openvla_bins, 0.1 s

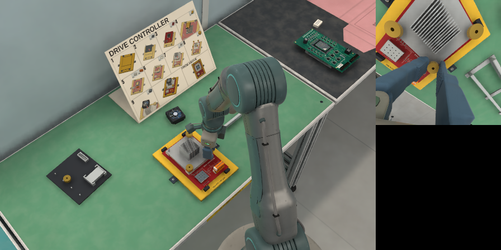R 78 82 1469, 0 56 83, 26 -80 54, 22. Base. Camera 1273, 1 -60 -80

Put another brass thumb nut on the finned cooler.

129 129 127 128 146 153 51 128 128 128
